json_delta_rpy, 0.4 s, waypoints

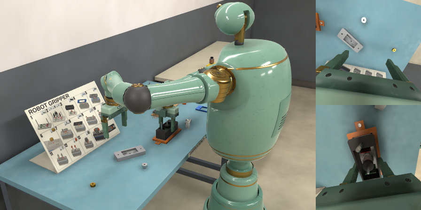R 385 16 45, 0 2 -100, -100 -2 0, 55. L 431 361 187, 1 0 -100, 0 100 0, 110. Base. Camera -373 1303 845, 49 -77 -41, -85 -53 -2

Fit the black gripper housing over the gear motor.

{"right": {"position": {"x": 0.0, "y": -0.2, "z": 0.2}, "grip": 0.60}, "left": {"position": {"x": -0.1, "y": -0.1, "z": 0.1}}}
